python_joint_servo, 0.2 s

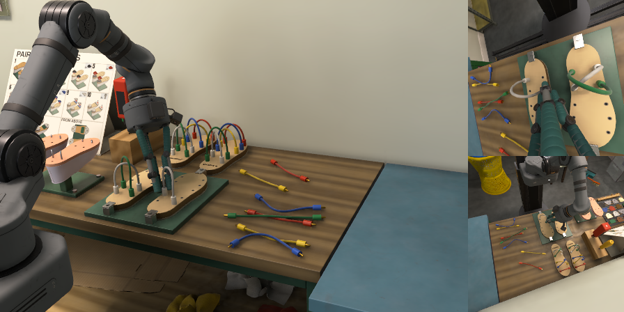R joints -30 30 41 90 -48 88 137, 503 -29 47, -36 -37 -86, -50 85 -15, 20. Torso joints 652. Base. Camera -461 -709 598, 82 42 -39, 43 -90 -6
arm.servo_j([-0.525, 0.523, 0.710, 1.566, -0.840, 1.532, 2.398])
arm.gripper.move(0.020)
torso.move(0.652)
base.move(0.000, 0.000, 0.000)

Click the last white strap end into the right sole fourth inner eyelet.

arm.servo_j([-0.516, 0.520, 0.702, 1.564, -0.834, 1.544, 2.370])
arm.gripper.move(0.028)
